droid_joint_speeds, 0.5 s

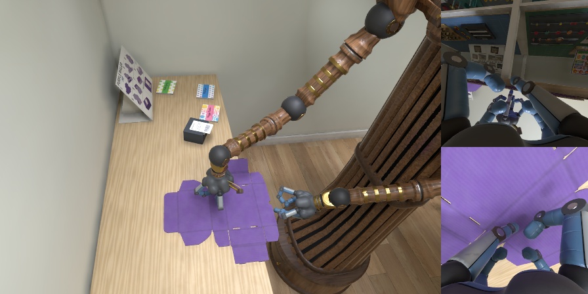R joints 0 32 -35 65 17 -92 32, 703 -11 40, 0 -1 -100, 100 0 0, 15, tips 0 0 178, 35 0 132, 0 35 132, -34 0 132. L joints 2 -36 -15 105 5 -17 -51, 430 60 -14, 76 -25 -60, -28 70 -66, 15, tips 0 0 179, 35 0 132, 0 -34 132, -34 0 132. Torso joints 561. Base. Camera 846 663 1107, -14 -67 -73, -99 16 5

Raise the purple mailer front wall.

[0.00, 0.00, 0.00, -0.01, 0.00, 0.01, 0.00, 0.92, 0.000, 0.000, 0.000, 0.000, 0.000, 0.000, 0.000, 0.000, 0.000, 0.000, 0.000, 0.000, 0.00, 0.00, 0.00, -0.01, -0.01, 0.00, 0.01, 0.92, 0.000, 0.000, 0.000, 0.000, 0.000, 0.000, 0.000, 0.000, 0.000, 0.000, 0.000, 0.000, -0.001, 0.000, 0.000, 0.000]
